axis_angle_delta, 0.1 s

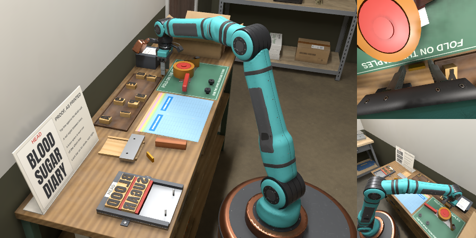R 460 -701 31, 0 0 -100, 41 91 0, 58. Camera 662 1046 942, -13 -81 -57, -99 14 2

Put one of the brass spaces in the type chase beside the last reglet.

position: 0.1 0.0 -0.4
